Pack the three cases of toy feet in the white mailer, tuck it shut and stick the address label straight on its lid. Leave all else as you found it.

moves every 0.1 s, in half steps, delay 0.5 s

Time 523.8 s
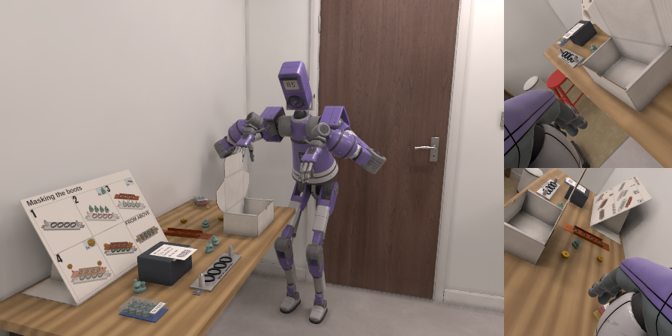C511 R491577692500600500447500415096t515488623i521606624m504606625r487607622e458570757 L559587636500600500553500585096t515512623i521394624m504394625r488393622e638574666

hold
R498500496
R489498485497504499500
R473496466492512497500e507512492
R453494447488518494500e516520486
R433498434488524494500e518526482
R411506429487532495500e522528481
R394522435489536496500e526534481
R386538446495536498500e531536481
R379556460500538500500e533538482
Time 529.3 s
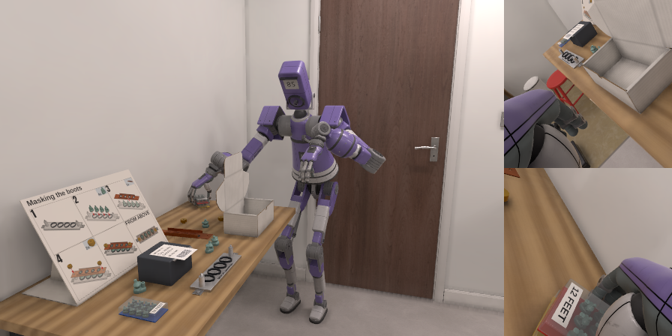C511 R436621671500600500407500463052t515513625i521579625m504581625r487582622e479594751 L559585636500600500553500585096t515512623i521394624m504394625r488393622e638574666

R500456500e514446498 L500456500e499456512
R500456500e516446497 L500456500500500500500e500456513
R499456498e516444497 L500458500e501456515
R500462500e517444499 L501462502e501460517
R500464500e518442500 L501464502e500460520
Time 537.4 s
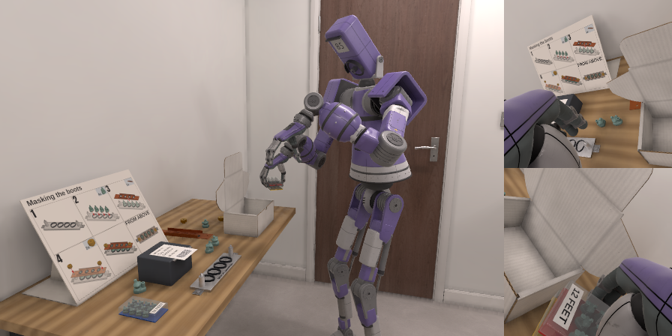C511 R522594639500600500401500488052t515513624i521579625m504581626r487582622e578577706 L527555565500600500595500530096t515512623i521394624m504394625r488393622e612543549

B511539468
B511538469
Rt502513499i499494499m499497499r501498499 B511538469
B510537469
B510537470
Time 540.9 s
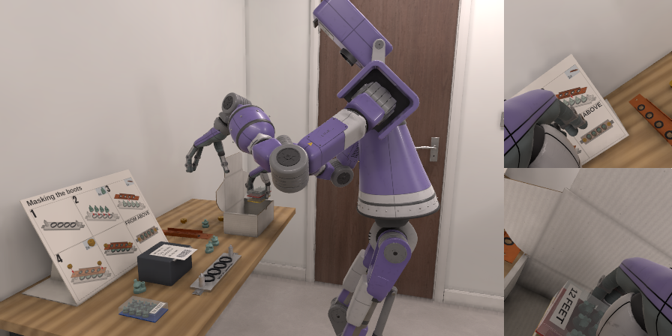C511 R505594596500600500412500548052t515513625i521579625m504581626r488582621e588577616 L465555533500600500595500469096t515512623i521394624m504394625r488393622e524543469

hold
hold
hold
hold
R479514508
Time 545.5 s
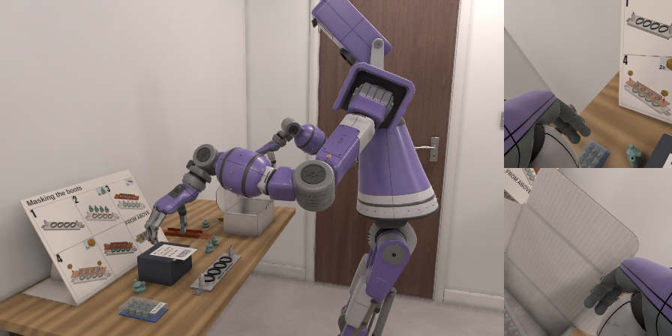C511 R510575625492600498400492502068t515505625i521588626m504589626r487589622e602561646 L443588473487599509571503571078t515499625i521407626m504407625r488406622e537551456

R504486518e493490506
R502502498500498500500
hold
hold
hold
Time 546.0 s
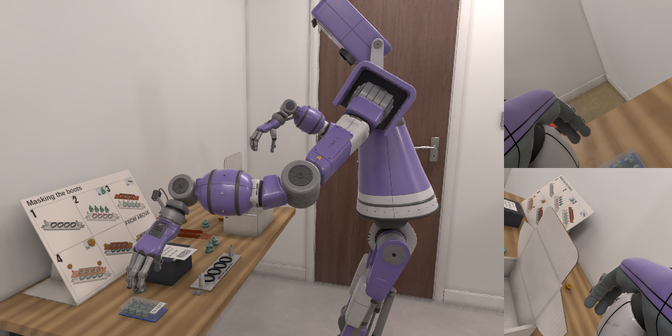C511 R512554652486599492413483454068t515505625i521588626m504589626r487589622e603544660 L435606450481598507535500594078t515499625i521407626m504407625r488406622e529552466

hold
R500502500
R498504500 L500502502
hold
hold
hold
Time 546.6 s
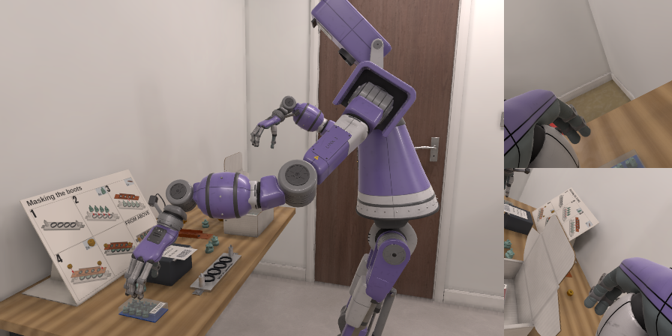C511 R513552654485598491416482449068t515505625i521588626m504589626r487589622e603543661 L435607449481598506533500594078t515499625i521407626m504407625r488406622e528552467

L500528500
L500554498
L498560500
L498552500500498502500
L500542500
L500532498
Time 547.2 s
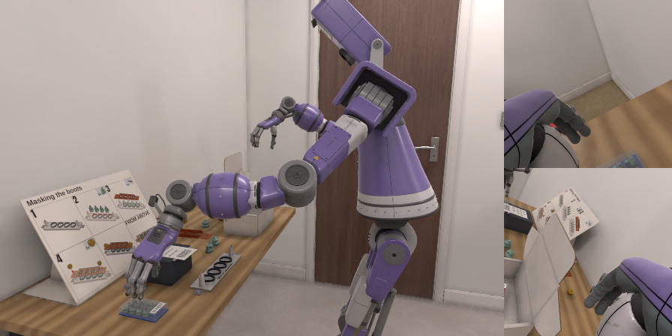C511 R513552654485598491416482449068t515505625i521588626m504589626r487589622e602543661 L435607450481598506533500594078t515499625i521407626m504407625r488406622e528552467

L498518500500500500500
hold
hold
hold
L502500500
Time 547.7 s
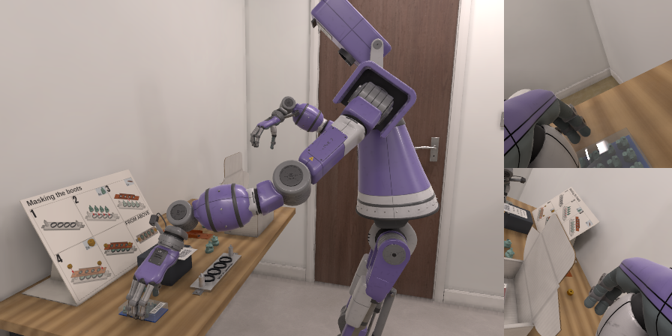C511 R513552654485598491416482449068t515505625i521588626m504589626r487589622e602543661 L435621449480598507532500595078t515499625i521407626m504407625r488406622e525553473

Lt500496500i500505500m500506500r500506500
Lt500491500i500510500m500511500r500511500
Lt500490500i500511500m500512500r500512500
Lt500490500i500511500m500511500r500511500
Lt500491500i500504500m500505500r500505500
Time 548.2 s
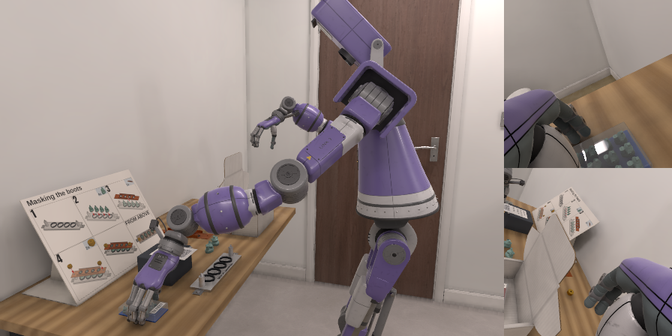C511 R513552654485598491416482449068t515505625i521588626m504589626r487589622e602543661 L434623449480598507533500595078t515499625i521407626m504407625r488406622e524553475

Lt500503500i500504500m500501500r500503500
Lt500498500i500501500r500501500
Lt500493499i500504499m500502499
Lt500487499i500504499m500503499r500502500
Lt500489499
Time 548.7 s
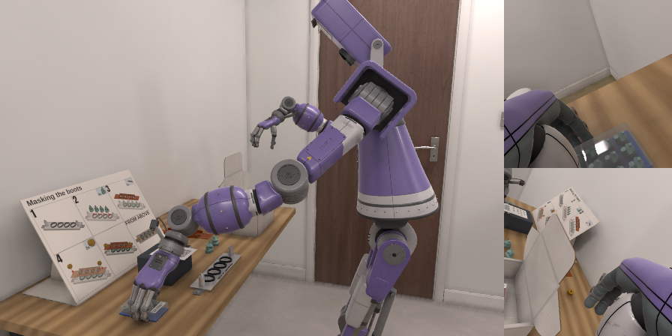C511 R513552654485598491416482449068t515505625i521588626m504589626r487589622e602543661 L435623449480598507532500595054t515489625i521420626m504421625r488421622e524553475

Lt500488499i500507500m500505500
hold
hold
Lt499488499m500505499
hold
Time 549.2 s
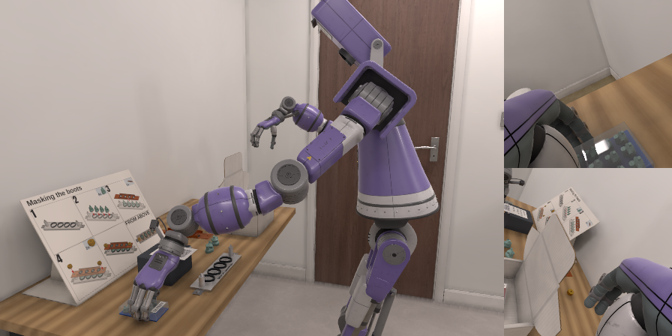C511 R513552654485598491416482449068t515505625i521588626m504589626r487589622e602543661 L435623449480598507532500595052t516488625i521421625m504421625r488422622e524553475

L500480500
L500444502
L507424513500506500500
L518426535500514500500e536504449
L529440559500522500500
L537454580502530500500
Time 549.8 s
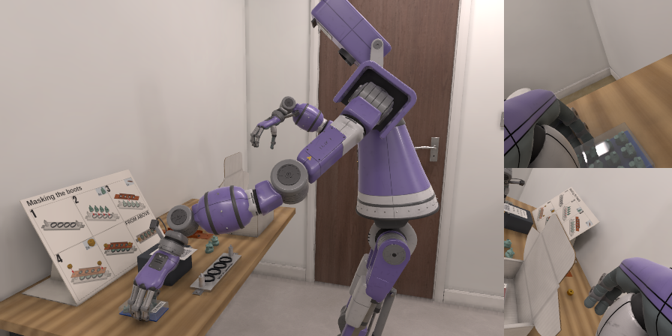C511 R513552654485598491416482449068t515505625i521588626m504589626r487589622e602543661 L435623449480598507532500595052t515488625i521422626m504422626r488422622e524553475

L546466592502534498500
L549470596502536498500
L549478598502536500500e528506478
L550482600502538500500
L550486602500538498500
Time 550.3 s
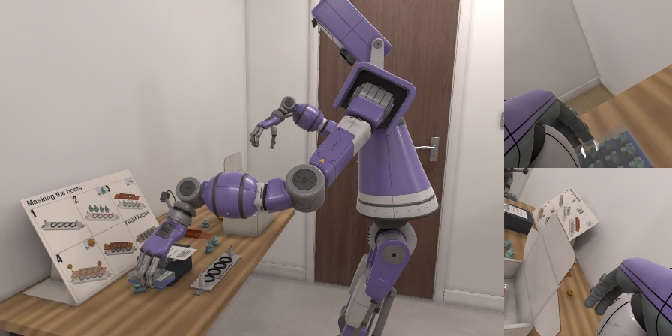C511 R513552654485598491416482449068t515505625i521588626m504589626r487589622e602543660 L439605459480598508544501590052t515488625i521422626m504422626r488422622e533555464

L550490602500538498500
L553494603502536500500
L550494600502534500500
L550496600502534498500e501510512
L548496600502534500500e496510517
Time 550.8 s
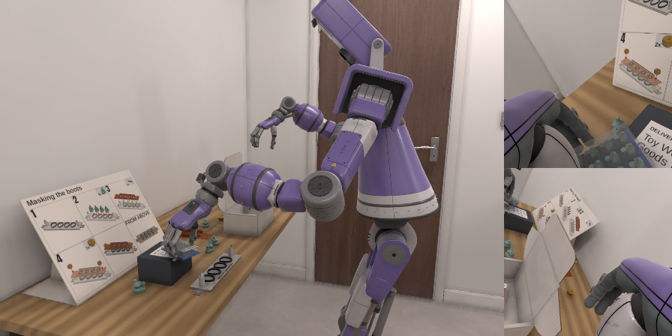C511 R513553654485598491416482449068t515505625i521588626m504589626r487589622e602543660 L452598485485598514571501571052t515488625i521422626m504422626r488422622e542558457

L548496600500532500500e495514526
L548496600500530500500
L546494599502530500500
L544498601502530498500
L542496601500528500500
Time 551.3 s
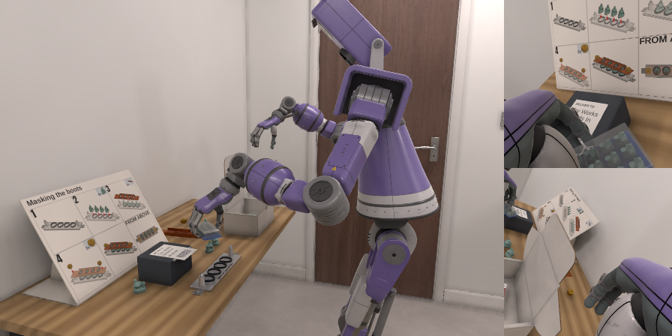C511 R513552654485598491416482449068t515505625i521588626m504589626r487589622e602543661 L466597513491598518590500544052t515488625i521422626m504422626r488422622e545561460

L542496603500528500500e483514555
L540496604502528500500e481512557
L541498606502528500500e485512565
L539500606500528500500e486510570
L535498605500526500500e486504570
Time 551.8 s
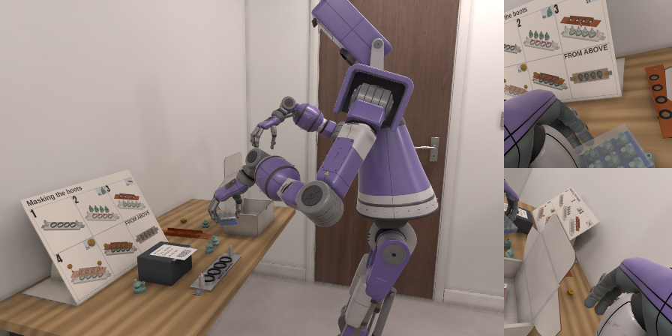C511 R513552654485598491416482449068t515505625i521588626m504589626r487589622e602543660 L479596541497598520599500516052t515488625i521422626m504422626r488422622e543566470

L533502606502526500500e487502572
L531502608502526500500e490500576
L529508600500524500500e493498573
L525514589500520500500e497496562
L517516560502514500500
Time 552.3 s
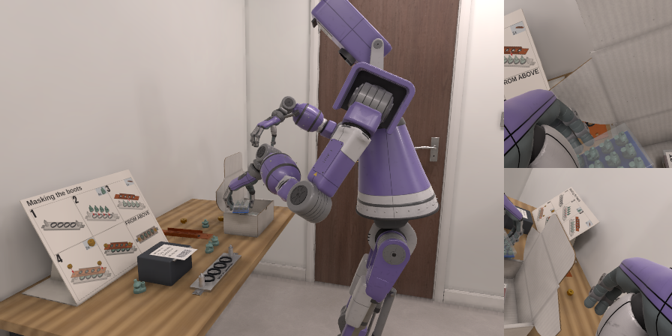C511 R513552654485598491416482449068t515505625i521588626m504589626r487589622e602543661 L490595570502598520600500490052t515488625i521422626m504422626r488422622e539570487

L508508529
hold
L500500498500500500500
hold
L500514498
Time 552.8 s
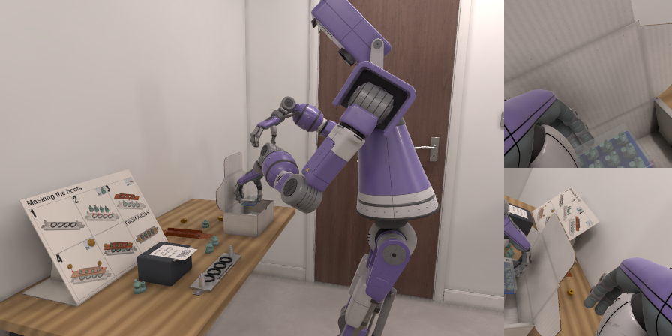C511 R513553654485598491416482449068t515505625i521588626m504589626r487589622e602543661 L497598596506598519595500469052t515488625i521422626m504422626r488422622e536569506

L500538498
L500554498
L500550500
L502542500
L502532500
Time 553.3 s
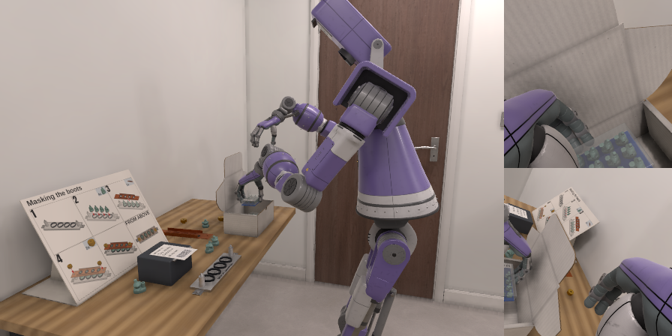C511 R513552654485598491416482449068t515505625i521588626m504589626r487589622e602543661 L498599598507598520595500467052t515488625i521422626m504422626r488422622e536570509

L500520500
hold
hold
L500500500
hold
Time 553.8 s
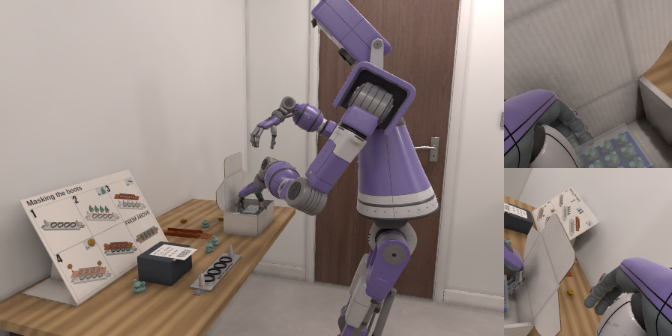C511 R513552654485598491416482449068t515505625i521588626m504589626r487589622e602543661 L498611598507598519595500467052t515488625i521422626m504422626r488422622e540572508

Lt500494500i500503500m500502500r500501500
Lt500499500i500500501m500501500r500501500
Lt500501500i500499500m500499500r500499500
Lt500501500i500498500m500498500r500498500
Lt500502500m500497500r500497500
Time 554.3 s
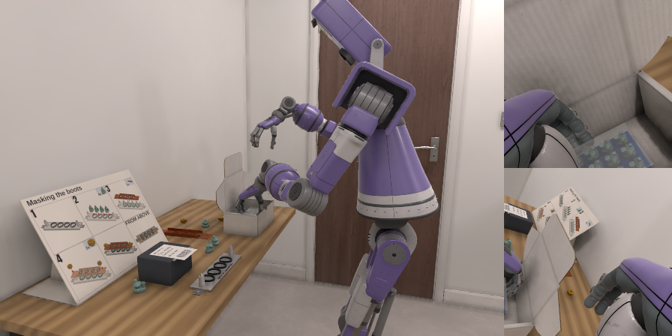C511 R513552654485598491416482449068t515505625i521588626m504589626r487589622e602543661 L498613598507598520595500467052t515488625i521422626m504422626r488422622e540572508

Lt500503500i500497500m500497500r500497500
Lt500506500i500492500m500492500r500491500
Lt500504500
Lt500501499i500495499
Li500499499
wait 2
R496510489508476500500t500501500i500498500m500497500r500498499 L500464498t500496500i500503500m500503499r500502500
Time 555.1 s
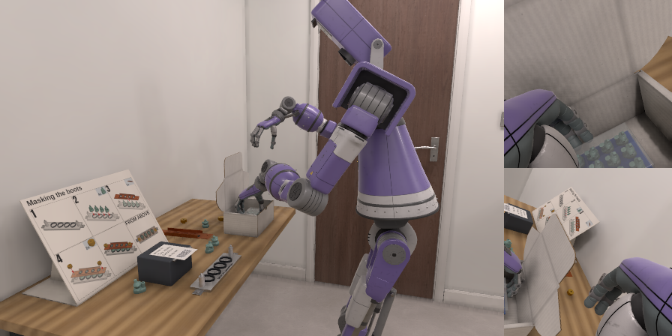C511 R513552654485598491416482449068t515505625i521588626m504589626r487589622e602543661 L498613598507598520595500468065t515495625i521414626m504414626r487414622e540572508

R489520478517452503500t500503500i500496500m500495500r500496499 L500430498500504500500i500502500m500501499r500505500e477484497
R482524475519442504500t500503500r500496500 L498428492498516502500t500491500i500504500m500502499e466478485
R479526476519440504500t500503500i500497500 L499444484495532507500t499499500i500501500m500500501
R479526476519442502500t500499500i500500499 L499464478494546509500t500495500i500503500m500502500
R480524474519442504500t500504500i500498500m500498499 L497474478492556512500t500502500i500501500m500503500
R480524474519442504500t500500499i500499500m500500499 L494482481492560512500
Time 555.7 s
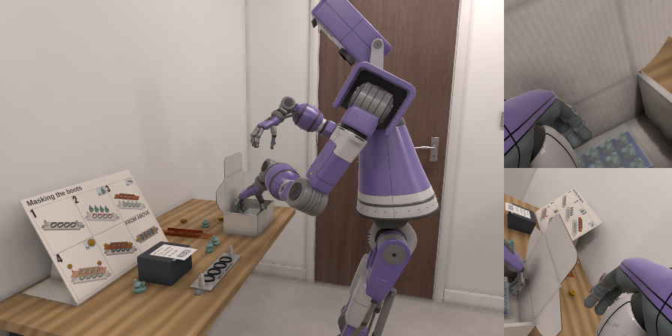C511 R512553653485599492420484443067t515506625i521588626m504588626r487588622e601543660 L498610598507598520595500468066t515494624i521413625m504413625r487412622e540572508

R480526474519442504500t500501500m500499500 L493484485492562512500
R478528474519444504500i500501500m500501500 L492486490492560512500
R478530472519444504500t500501500 L490486490492558512500
R475532469519442504500e454478483 L487484488493560514500
R469534470519442504500e451476480 L486482484493560514500
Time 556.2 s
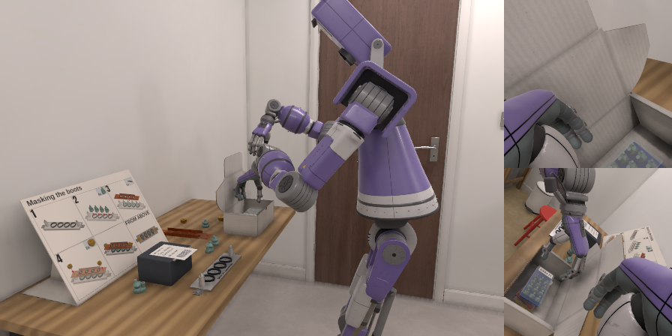C511 R507560647483599501462495407060t515509625i521584625m504583626r487584622e587541657 L498596593505599513579504439056t515487624i521417625m504415625r487416622e531565499

R459536472519442504500e440480466 L486478481492560512500
R455538473517448503500e438484460 L485478479492560512500
R470522482511466502500 L484474475492562512500
R491506494 L484472471490560512500
R500500500500498502500 L481468469491562514500
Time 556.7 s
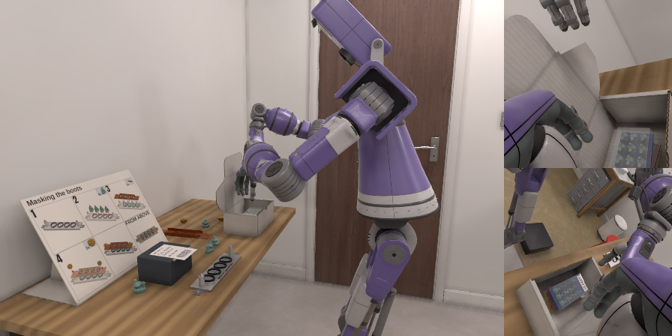C511 R501568639477597508516512402058t515510624i521583625m504584625r487584622e573538652 L495592589497600505532505405058t515490624i521417625m504417625r487416622e521555492

L479468468493562514500
R500500500 L473470467492560512500
L465470469490560512500
L460476476491562514500
L456482485491560514500
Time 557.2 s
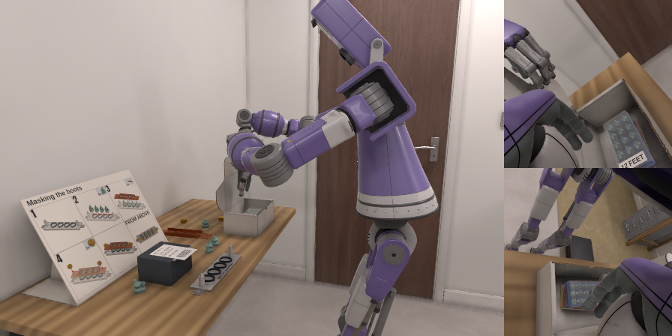C511 R492575634471595510550524417058t515510624i521584625m504584625r487584622e562534645 L490585583487599501476498403058t515490624i521417625m504417625r487416622e513544491

L450486494491562514500
L447490501492556512500
L465496501495534507500
hold
L500500498498502502500
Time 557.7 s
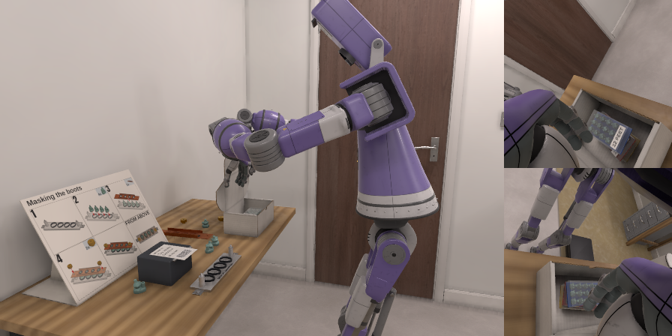C511 R493575634471595510550524417058t515510624i521584625m504584625r487584622e562534645 L482577575476597505428486432058t515490624i521417625m504417625r487416622e509534495

L500500500
hold
hold
hold
hold
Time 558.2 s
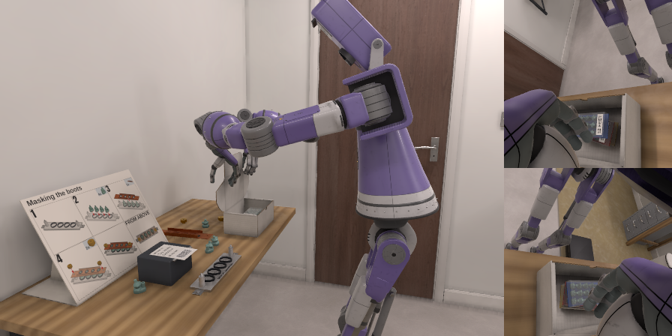C511 R493575634471595510550524417058t515510624i521584625m504584625r487584622e562534645 L472575574472595510409477465058t515490624i521417625m504417625r487416622e506527507

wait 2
R500522500500502500500 L500522500502498500500
R500544500500504500500 L500544500502496500500
R500550498498508500500 L502552500502492500500
R501540496496512501500 L502542502504486499500
R503526493491526504500 L505526503509474496500
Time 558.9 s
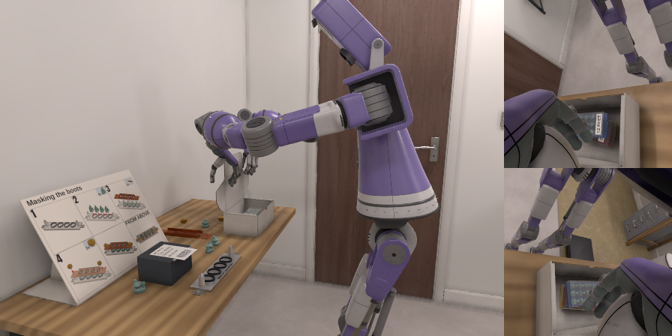C511 R493575634471595510550524417058t515510624i521584625m504584625r487584622e562534645 L472575574471595510409476465058t515490624i521417625m504417625r487416622e506527507

R504508491487538505500 L509506504513462495500e506518460
R508498490484542503500 L513498503515458493500e506518450
R510496488482542504500 L517496503517458492500e510522449
R511496485480542504500 L517498504517460492500
R511492483481540506500 L518492506519460492500
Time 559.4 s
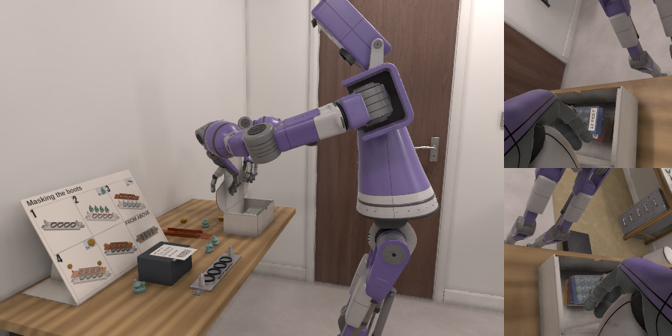C511 R493585634471595510545523414058t515510624i521584625m504584625r487584622e564539644 L472585574471595510412477459058t515490624i521417625m504417625r487416622e508533506

R511494483480540504500r500499500 L518494508518460490500t500499501
R508494480481540506500 L518494508519460492500
R506494478481538506500t501503500 L519492512519460494500t501497501r499500499
R505494474481538506500r499500499 L522494518519462492500t501498500i500501500r499502499
R502494473481536508500 L521494520519464492500t501494500i500503500m500501500r500506500
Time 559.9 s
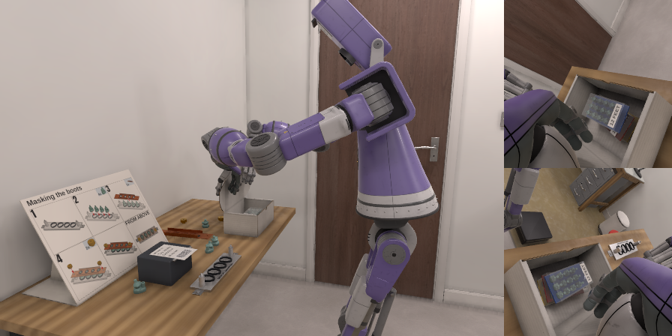C511 R495585630471595507509510401059t515509624i521584625m504584625r488584622e574546647 L476585575472595512432490427059t515491624i521417625m504417625r488416622e510538494

R502496471481532508500t501504500 L519496523519468494500t501489500i500506500m500503500
R500496469485526505500t502505500r499501500 L518496525518474496500t502487500i500506500
R496496470487520505500 L516496525514480497500t501499500i500497500m500499500r500495500
R494496473489514506500t502506500r500500501 L513496524510486498500
R496498480493508504500 L508498519508492498500
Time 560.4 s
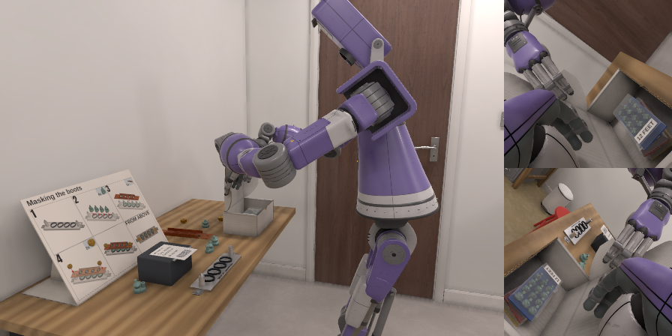C511 R497583625468595501472492404061t514508624i521584625m504584625r488583622e587553649 L481583579474595519464508407061t514493625i521417625m504417625r488417621e516545484

R502500502502494500500 L500502498498504500500t501500499
R507504523511482496500r500502500 L491504475488518502500
R507502535517470492500r500501500 L483502467483530506500t501498500
R506500538519462492500 L481500467481540506500t501497500
R503498534521456493500t500502501 L482498471479546507500
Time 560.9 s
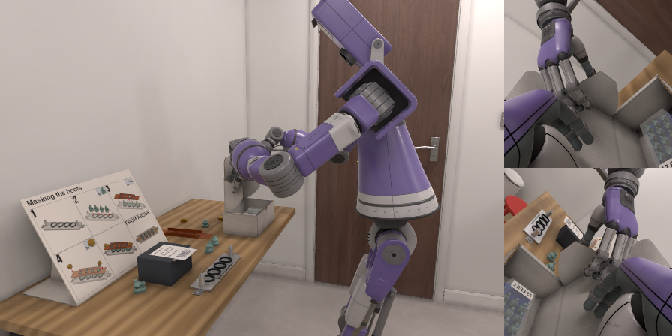C511 R496582617463593496452477415059t515509624i521584625m504584625r487583621e594559646 L485582585473593526486523404058t514491625i521418625m504418625r488418622e520550482

R502494530521452493500t500501501 L482492475479546507500
R501478524519456494500t499498500 L486478481481542506500t500499500
R500460520515466495500t499497499 L488462484485536505500t499500500
R503440514505482495500 L494440489492520500500
R506422509494500493500 L500422490500500492500
